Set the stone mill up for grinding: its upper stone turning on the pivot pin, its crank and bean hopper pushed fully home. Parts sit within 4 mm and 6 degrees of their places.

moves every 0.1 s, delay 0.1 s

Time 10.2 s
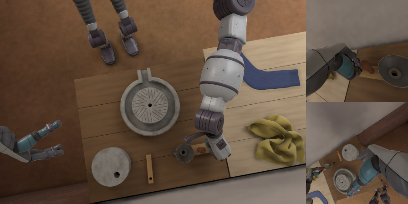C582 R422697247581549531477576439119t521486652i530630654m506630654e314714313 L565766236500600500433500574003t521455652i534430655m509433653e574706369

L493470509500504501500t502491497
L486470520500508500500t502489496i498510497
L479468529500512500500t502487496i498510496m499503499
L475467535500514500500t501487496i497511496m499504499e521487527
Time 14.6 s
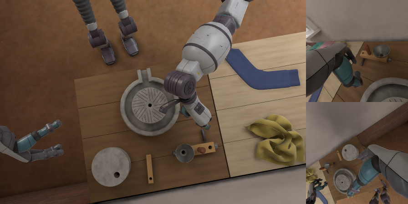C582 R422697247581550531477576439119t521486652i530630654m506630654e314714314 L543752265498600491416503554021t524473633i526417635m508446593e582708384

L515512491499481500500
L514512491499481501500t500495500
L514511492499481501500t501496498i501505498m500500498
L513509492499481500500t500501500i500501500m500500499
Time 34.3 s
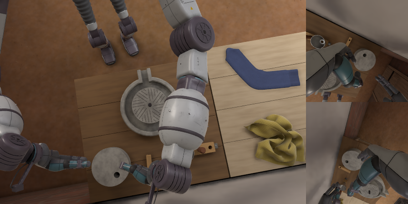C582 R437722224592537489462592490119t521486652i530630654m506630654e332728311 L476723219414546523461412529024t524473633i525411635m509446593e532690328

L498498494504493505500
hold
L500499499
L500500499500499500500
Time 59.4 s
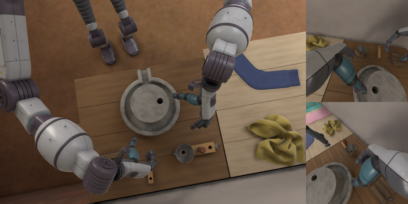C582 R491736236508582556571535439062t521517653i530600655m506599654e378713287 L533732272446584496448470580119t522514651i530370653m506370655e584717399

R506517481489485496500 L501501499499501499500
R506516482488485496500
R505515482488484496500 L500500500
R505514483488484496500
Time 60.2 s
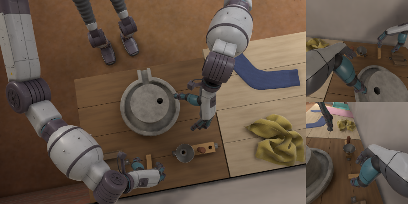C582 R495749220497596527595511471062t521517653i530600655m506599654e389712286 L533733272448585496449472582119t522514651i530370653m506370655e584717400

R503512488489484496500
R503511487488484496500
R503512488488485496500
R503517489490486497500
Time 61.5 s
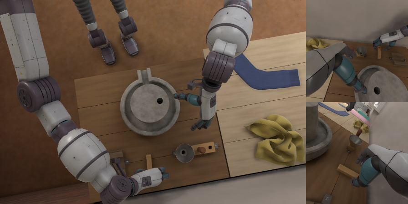C582 R497766210501600499600499509062t521517653i530600655m506599654e397714287 L533733272448585496449472582119t522514651i530370653m506370655e584717400

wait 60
R500507497500500501500t500503500i500497500m500497500
R500515494t500505500i500495500m500495500
R501519494500500501500i500495500m500495500
R500517496500500501500t500504500i500495500m500495500
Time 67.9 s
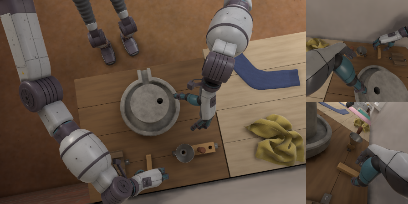C582 R497770208500600500600500509055t522520653i530596655m506595654e399714287 L533733272448585496449472581119t522514651i530370653m506370655e584717400

R500515499t500504500i500495500m500495500
R499514500t500504500i500495500m500495500
R500509500t500504500i500495500m500495500
R500503500t500504500i500495500m500495500
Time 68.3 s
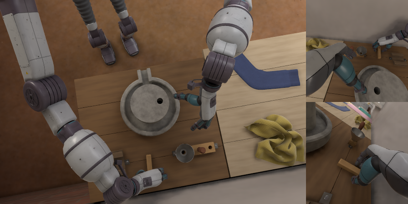C582 R497776208500600500600500509044t522525653i529590655m506589654e402715288 L533733272448585496449472582119t522514651i530370653m506370655e584717400

Rt500504500i500495500m500495500
Rt500505500i500494500m500495500
Rt500505500i500494500m500495500
Rt500505500i500494500m500495500
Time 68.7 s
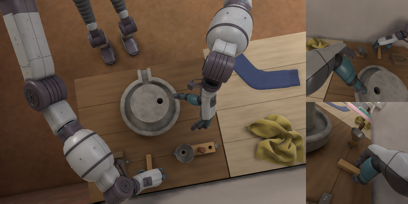C582 R498776208500600500600500509035t522529653i529586655m506584654e402715288 L533733272448585496449472582119t522514651i530370653m506370655e584717400

Rt500505500i500493500m500495500
Rt499505500i500493500m500495500
Rt499505500i500493499m500495500
Rt500505500i500492499m500495500
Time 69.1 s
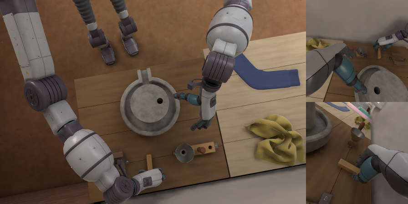C582 R498776208500600500600500509022t521535654i529579655m506577655e402715288 L533733272448585496449472582119t522514651i530370653m506370655e584717400

Rt500500499i500493500m499500500
Rt500506498i500496499m500498499
Rt501518495i500491496m500494497
Rt503529491i500484493m501491496
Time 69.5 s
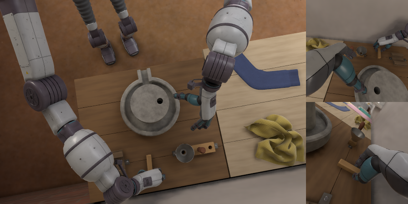C582 R498776208500600499600500509019t521535653i529574656m506576655e402715288 L533733272448585496449472582119t522514651i530370653m506370655e584717400

Rt503530490i500482493m501490496
Ri499481493
Rm500489496
hold
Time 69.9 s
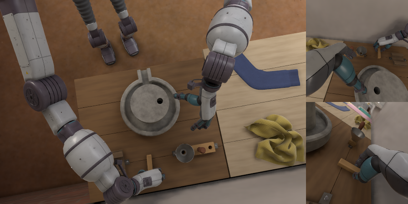C582 R498776208500600499600500509016t521539653i529575655m506575654e402715288 L533733272448585496449472582119t522514651i530370653m506370655e584717400

hold
R500500500
R500489499
R500475499
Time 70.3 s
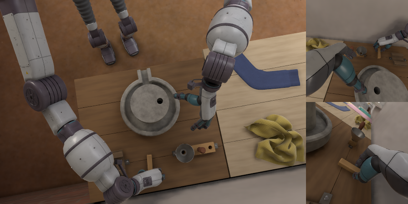C582 R497776208499600500600501509016t521538653i529575655m506575655e402715288 L533733272448585496449472582119t522514651i530370653m506370655e584717400

R500460499e490486492
R499456502e487485492
R496453505500504500500
R492454510501509500500
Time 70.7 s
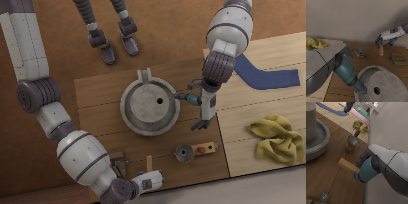C582 R497760208499600499600501508016t521538653i529575655m506575655e398711286 L533732272448585496449472582119t522514651i530370653m506370655e584717400

R487453515501513500500
R484453520500516500500
R481456523500518500500
R480461526501519499500
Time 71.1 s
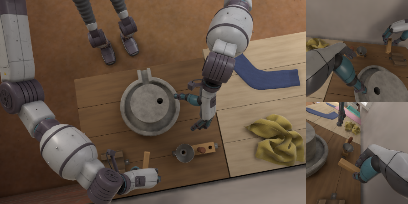C582 R492741215499600499599501488016t521538653i529575655m506575655e383710285 L533733272448585496449472582119t522514651i530370653m506370655e584717400

R479471528501519499500e458500505
R478480529501519500500
R476489531501519500500
R475496533501518500500
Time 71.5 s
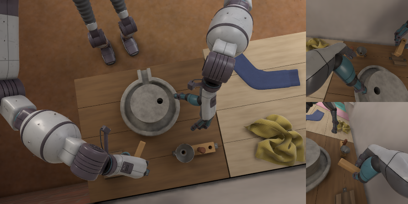C582 R483729227500600499592500461016t521538653i529575655m506575655e366711287 L533733272448585496449472582119t522514651i530370653m506370655e584717400

R474499534500518500500
R473499534500519500500
R473500535501519501500
R474500534501519501500
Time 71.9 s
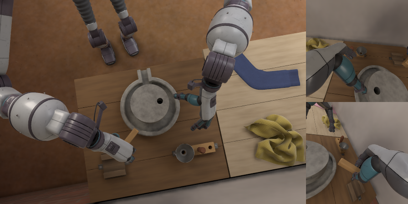C582 R471729241500600499578499437016t521538653i529575655m506575655e351715293 L533733272448585496449472582119t522514651i530370653m506370655e584717400

R475502533501519501500
R476506533501519501500
R477511531501518501500e482506512
R478516529500518501500
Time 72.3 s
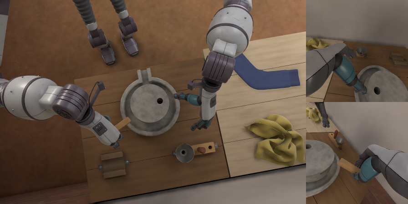C582 R462730254500600499561499421016t521538653i529575655m506575655e341718299 L533733272448585496449472582119t522514651i530370653m506370655e584717400

R479522526500519501500
R482527525501519501500
R485529522501518501500
R489528520501516501500t502529490
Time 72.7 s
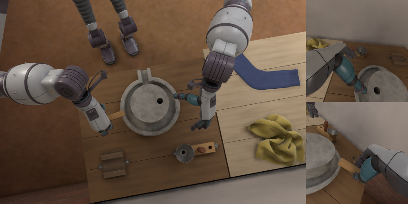C582 R452740266501600499534499406016t521538653i529575655m506575655e334723305 L533733272448585496449472582119t522514651i530370653m506370655e584717400

R501520515500511501500
R512511510500505502500
R513504505
hold
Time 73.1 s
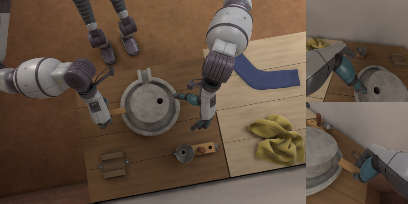C582 R453746272500600499521499402016t521538653i529575655m506575655e337729309 L533732272448585496449472582119t522514651i530370653m506370655e584717400

hold
hold
hold
R500501500500501500500
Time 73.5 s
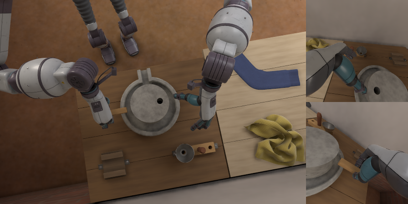C582 R454746272499600499521500402016t521538653i529575655m506575655e339730308 L533733272448585496449472582119t522514651i530370653m506370655e584717400

hold
hold
hold
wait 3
Rt501528490m501490495
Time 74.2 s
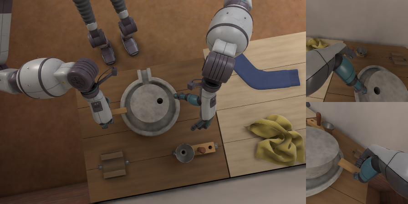C582 R454747272499600499521500402016t521538653i529575655m506575655e339730308 L533733272448585496449472582119t522514651i530370653m506370655e584717400

hold
hold
hold
hold
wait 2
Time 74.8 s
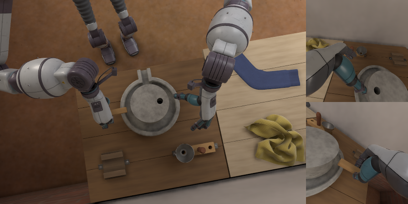C582 R454747272499600499521500402016t521538653i529574655m506575654e339730308 L533733272448585496449472582119t522514651i530370653m506370655e584717400

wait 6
R506500502501498499500e502499498
R511501504502497498500e506500497
R510501504502498499500
R506500502
R503499501
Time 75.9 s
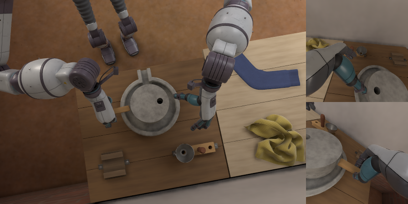C582 R457747273501600501523501403016t521538653i529574655m506575654e341730307 L533733272448585496449472581119t522514651i530370653m506370655e584717400

R503500501
R503500500
R503500500
R503499500
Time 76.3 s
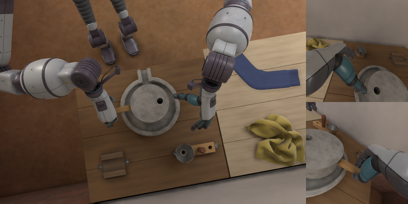C582 R458747274501600502523501403016t521538653i529574655m506575654e343731307 L533733272448585496449472582119t522514651i530370653m506370655e584717400

R504500501
R505500501
R508500502
R517499504
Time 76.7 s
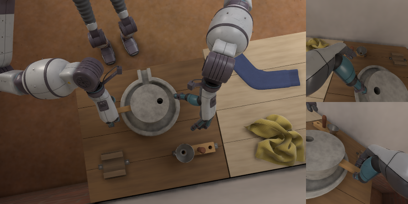C582 R460747274501600502523501403016t521538653i529575655m506575654e344731306 L533733272448585496449472582119t522514651i530370653m506370655e584717400

R525500506
R521500506500501500500
R513500506500503500500
R505499506500504500500
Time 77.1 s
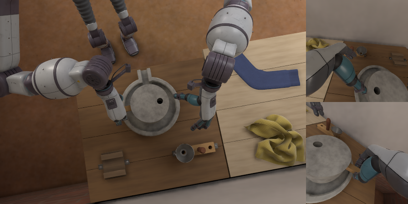C582 R468747276501600502523501403016t521538653i529575655m506575654e353734305 L533733272448585496449472581119t522514651i530370653m506370655e584717400

R503500506500503500500
R503500505500502500500
hold
hold
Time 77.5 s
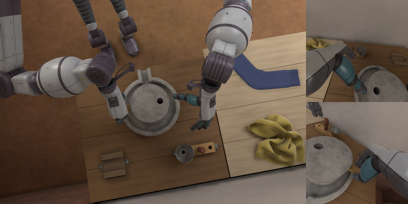C582 R469747277500600501517501402016t520539653i528575655m506575654e356735305 L533733272448585496449472582119t522514651i530370653m506370655e584717399

hold
hold
hold
hold
hold
Rt504528490
hold
hold
hold
hold
hold
hold
hold
hold
hold
hold
hold
Rt505528490i501480492m500489496
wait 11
Rt506528490i500481492
hold
hold
hold
